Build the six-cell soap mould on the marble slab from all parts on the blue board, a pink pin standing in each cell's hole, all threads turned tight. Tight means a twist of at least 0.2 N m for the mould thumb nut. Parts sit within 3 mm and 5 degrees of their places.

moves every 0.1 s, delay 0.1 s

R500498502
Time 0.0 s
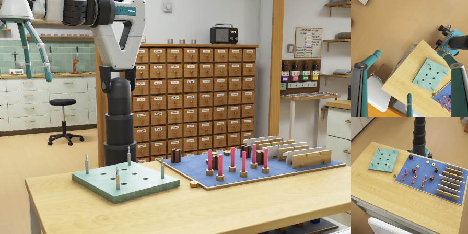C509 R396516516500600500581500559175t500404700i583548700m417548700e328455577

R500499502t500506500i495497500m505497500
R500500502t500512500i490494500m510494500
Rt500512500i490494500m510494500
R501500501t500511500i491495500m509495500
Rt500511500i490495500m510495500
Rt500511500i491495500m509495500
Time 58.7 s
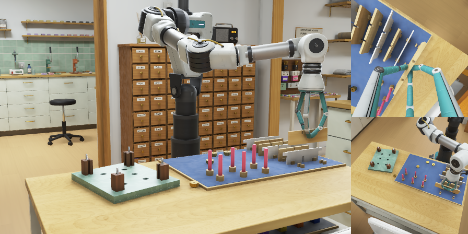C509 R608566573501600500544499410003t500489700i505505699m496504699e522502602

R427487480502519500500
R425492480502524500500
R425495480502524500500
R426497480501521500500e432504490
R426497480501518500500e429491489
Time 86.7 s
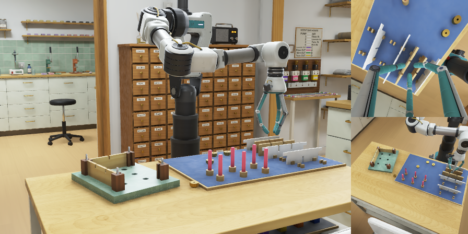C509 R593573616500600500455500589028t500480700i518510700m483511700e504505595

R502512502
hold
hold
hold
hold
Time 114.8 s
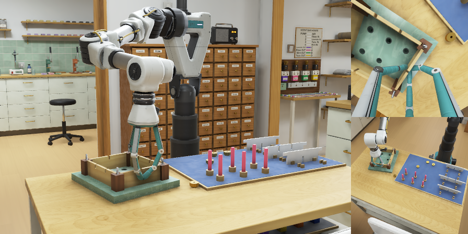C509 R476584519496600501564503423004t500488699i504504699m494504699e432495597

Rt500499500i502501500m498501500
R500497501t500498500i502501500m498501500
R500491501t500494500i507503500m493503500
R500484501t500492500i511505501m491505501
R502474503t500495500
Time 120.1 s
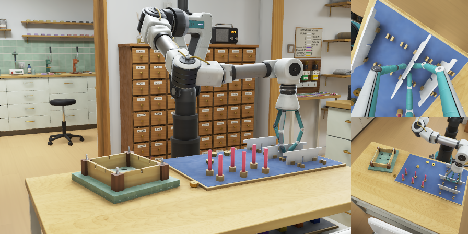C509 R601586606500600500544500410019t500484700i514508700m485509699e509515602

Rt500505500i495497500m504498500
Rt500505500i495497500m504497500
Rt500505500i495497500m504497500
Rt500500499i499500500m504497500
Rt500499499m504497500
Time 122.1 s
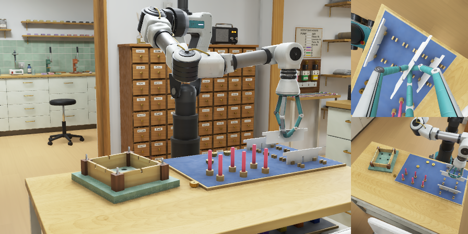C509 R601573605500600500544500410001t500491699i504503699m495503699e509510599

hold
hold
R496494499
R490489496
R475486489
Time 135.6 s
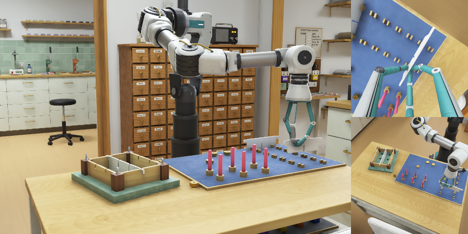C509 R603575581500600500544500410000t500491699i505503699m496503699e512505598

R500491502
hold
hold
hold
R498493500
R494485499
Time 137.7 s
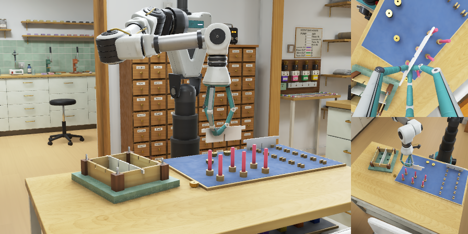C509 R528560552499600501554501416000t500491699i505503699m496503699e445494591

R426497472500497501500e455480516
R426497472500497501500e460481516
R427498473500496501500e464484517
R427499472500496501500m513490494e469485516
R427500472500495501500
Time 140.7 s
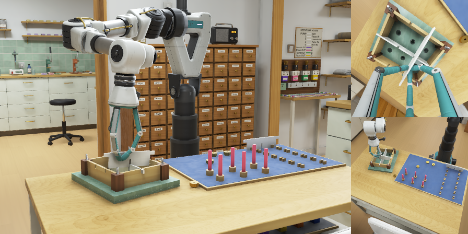C509 R460573526493600498565503424000t500492699i505504699m496504699e416483604

R497506499505500494500
R498505499503500495500
R499505500502500497500
R499505500
R500505501
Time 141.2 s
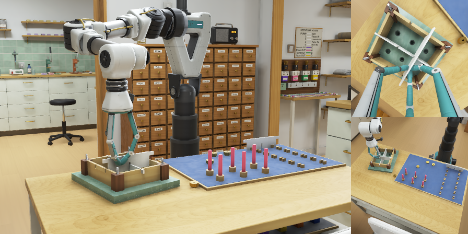C509 R459576525501600504565503424000t500492699i505504699m496504699e417484603

R500506501
R500507502
R500507502
R500507502
R500507501
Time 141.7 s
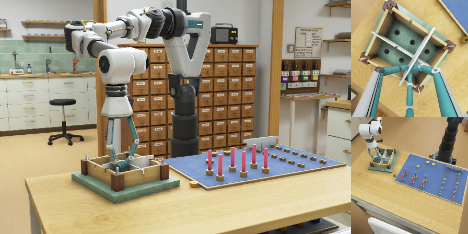C509 R459580525501600505565503424000t500492699i505504699m496504699e418486603

R500507501
R501505501
R501503502
hold
hold
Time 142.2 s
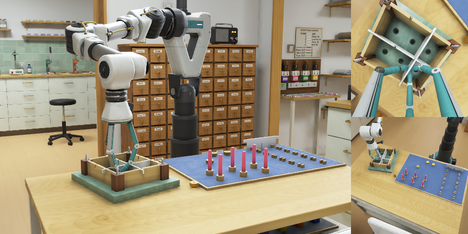C509 R459583525501600505565503424000t500492699i505504699m496504699e419487603

hold
R500498502t500506498i493495497m507495497
Rt500499500i500500501m500500501
Ri501500500m499500500
R500498501t500499500i501501500m499501500
Rt500499500i502501499m498501499
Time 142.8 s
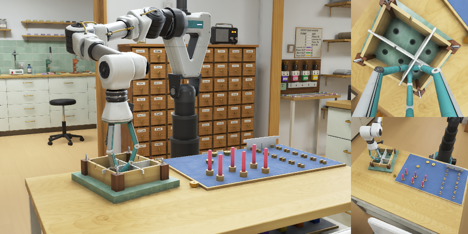C509 R459583525501600505565503424004t500490699i506505700m495504700e418487603

R500496501t500498500i502501500
R501491502t500491500i509504500m491505500
R501484502t500492500m491504500
R503476504t500495500i507503500
R508472508m497501500
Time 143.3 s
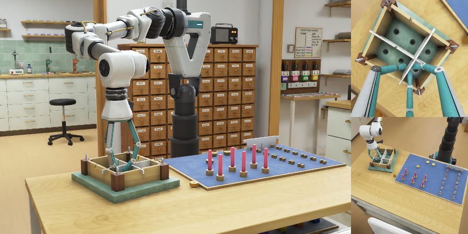C509 R459581525501600505565503424020t500482699i513508699m487509699e418486603

R519474519
R531481530500498500500
R537488536500490500500e494493504
R538492536500480500500
R538494535500466500500
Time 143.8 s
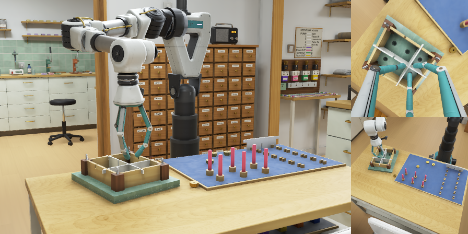C509 R468572533500600504567503426025t500481699i516509699m484510699e415482605

R539496536500457500500
R544497541500452500500
R550498547500453499500
R555498552500455499500
R556498554500458499500
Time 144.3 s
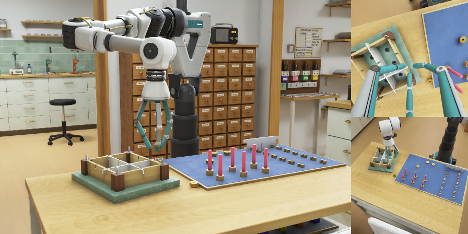C509 R487571550498600503598502478025t500481699i516509699m484510699e416483604

R557498554500459500500e520512488
R557498554500460500500
R558498554500460499500
R558498554500460499500
R557498554500460499500
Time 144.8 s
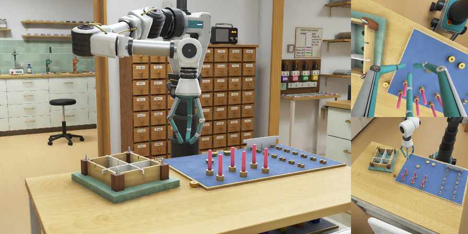C509 R511570573497600501591502540025t500481699i516509699m484510699e426490598

R557498554500460499500
R557498554500460499500
R557498554500460499500
R557498553500459499500
R556499553500459500500e560513491
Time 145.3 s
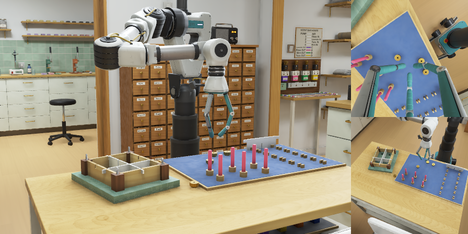C509 R537570596499600499551501586025t500481699i516509699m484510699e447500592

R553499550500456500500
R549499546501453499500
R542500540501450499500
R536500536501451499500
R537502535500465499500
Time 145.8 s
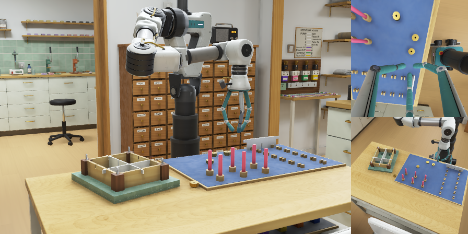C509 R559570617499600500485500599025t500481699i516509699m484510699e473504590

R539505537
R537510535
R530514529
R518516518
R508516509
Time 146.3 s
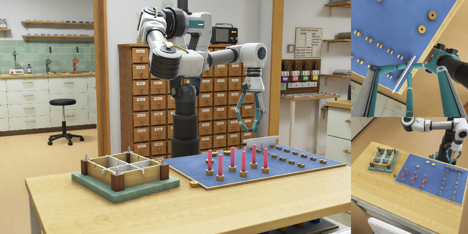C509 R575573631500600500455500590025t500481699i516509699m484510699e493508593

R501512503
hold
hold
hold
R501503501
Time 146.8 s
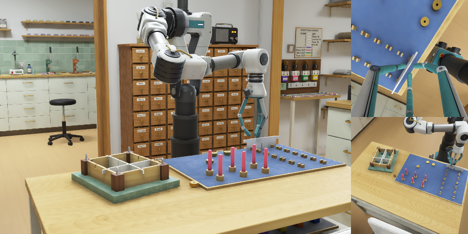C509 R577578633500600500456500590025t500481699i516509699m484510699e494511595

R501507501
R501513501
R501516501
R501516501
R500512502
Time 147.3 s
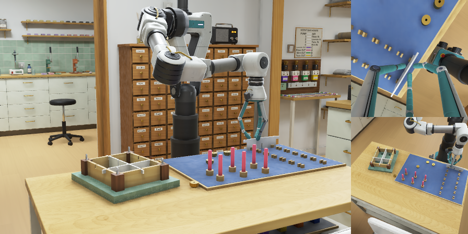C509 R577582633500600500456500590025t500481699i516509699m484510699e494512595

R500507501500499500500
R500503501
hold
hold
hold
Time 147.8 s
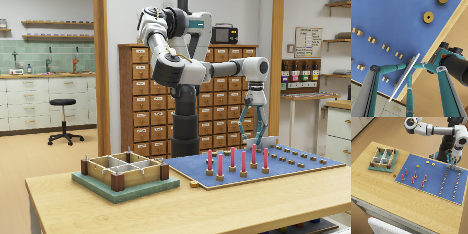C509 R577586633500600500455500589025t500481699i516509699m484510699e494514596

Rt500502500i498499500m501499500
Rt500504500i497498500m503498500
Rt500504500i497498500
Rt500504500i497498500m503498500
Rt500504500i497498500m503498500
Rt500504500i497498500m503498500
Rt500504500i497498500m503498500
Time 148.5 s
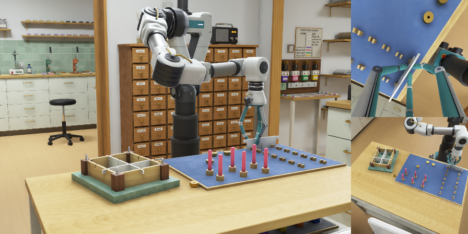C509 R577586633500600500455500589014t500487699i512507699m488507699e494514596

Rt500504500i496498500m503498500
Rt500504500m503498500
Rt500499500i496498500m504498500
Rt500499500i496497500m499500500
Ri496497500
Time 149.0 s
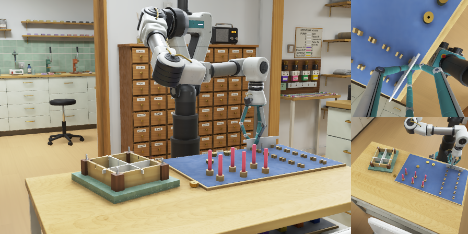C509 R577586633500600500455500589006t500490700i508505700m492505700e494514596

Ri499499500m500499500
Rt500506498i495496497m508496498
Rt500511496i489493494m514492495
Rt500513495i485491493m515491493
Ri486491493
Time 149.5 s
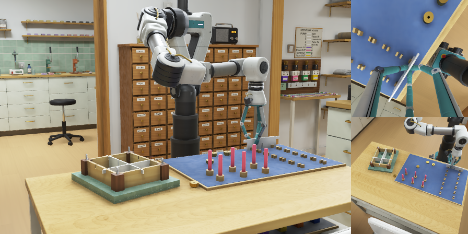C509 R577586633500600500455500589002t500490699i504503699m495504699e494514596

R500494502m514491494
R500487502
R501475501
R501468501
R500468501
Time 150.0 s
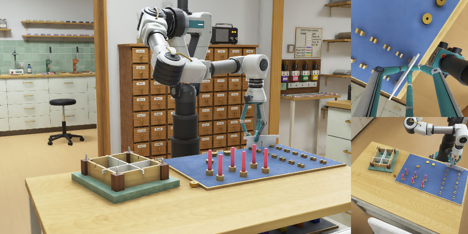C509 R577582633500600500455500589000t500491699i504503699m495503699e494512595

R500474501
R500484501
R500491501
hold
hold
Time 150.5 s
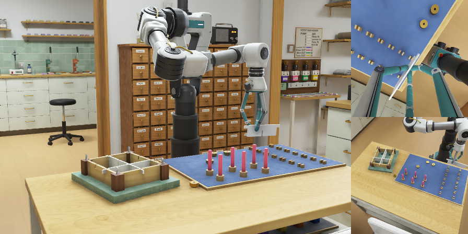C509 R577572633500600500455500589000t500491699i504503699m495503699e495508593

hold
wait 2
R495498498500504500500
R488497492500510500500
R475496482500519500500
R463495473500527500500
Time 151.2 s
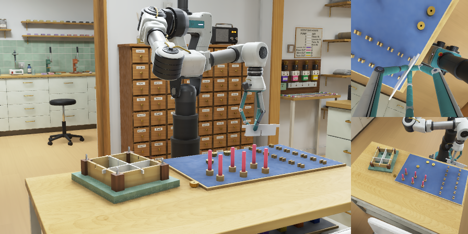C509 R575572631500600500461500592000t500491699i504503699m495503699e493508593

R450494464500536500500
R442493459500542500500
R438492456499545500500
R438492455499546501500
R438492455499546501500
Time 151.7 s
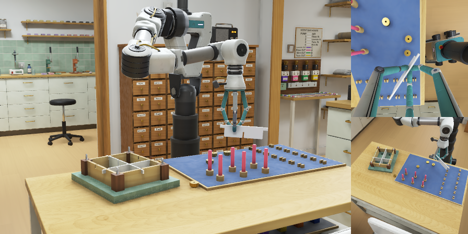C509 R552569614501600500518500598000t500491699i504503699m495503699e467506591

R438492455500546501500
R438492455500546501500
R438491454499546501500
R438491455499546501500
R438491454499546501500
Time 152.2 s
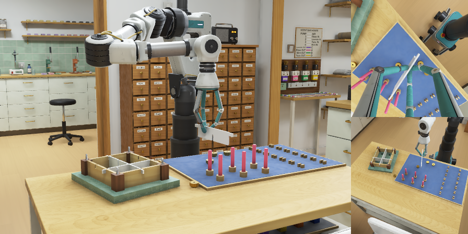C509 R524566593499600499578501563000t500491699i504503699m495503699e436497595

R438492455500546501500
R438492454499546501500
R438492455499547501500
R439491456499548501500
R445492460500550500500
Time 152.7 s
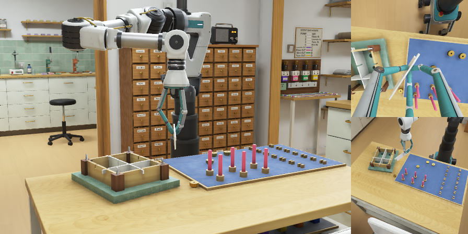C509 R497563573498600500600502497000t500491699i504503699m495503699e414483605

R452494465500551500500
R460495470499552501500
R464496473499549501500
R463498473499534501500
R459501471
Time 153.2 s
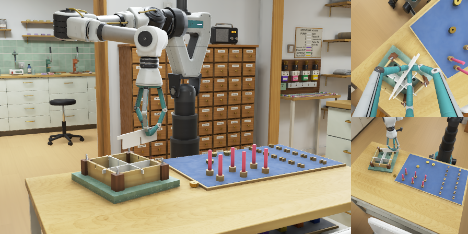C509 R477562558498600501570502428000t500491699i504503699m495503699e406475611

R462507474
R471512480
R484516489
R493516495
R499511500
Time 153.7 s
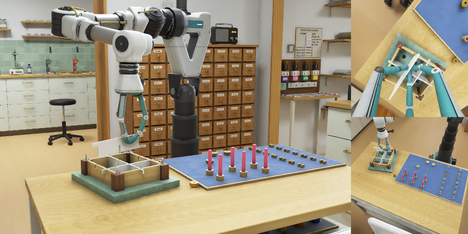C509 R464567548498600501564503423000t500491699i504503699m495503699e404472613

R500505501
hold
R501499502500500500500
hold
Rt500512496i486492494
hold
